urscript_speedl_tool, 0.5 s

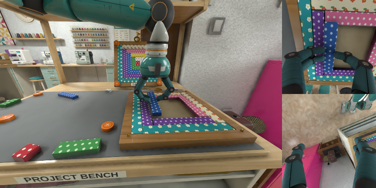R 458 -138 -34, 0 100 0, -95 0 30, 126, tips 0 -75 146, 12 74 147, -12 74 147. L 41 146 297, 0 100 7, 100 0 5, 21, tips 0 21 130, 12 -17 131, -12 -17 131. Base. Head 18 22. Camera 196, 0 37 93, 100 0 0

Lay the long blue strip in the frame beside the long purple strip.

speedl(in_tool([0.000, 0.000, 0.000, 0.00, 0.00, 0.00]), a=5) # right
rq_move(0) # right
set_thumb([0.000, 0.000, 0.000]) # right
set_index([0.000, 0.000, 0.000]) # right
set_middle([0.000, 0.000, 0.000]) # right
speedl(in_tool([-0.013, -0.001, 0.014, 0.00, -0.07, 0.00]), a=5) # left
rq_move(243) # left
set_thumb([0.000, 0.000, 0.000]) # left
set_index([0.000, 0.000, 0.000]) # left
set_middle([0.000, 0.000, 0.000]) # left
set_base([0.000, 0.000, 0.000])
set_head([0.00, 0.00])
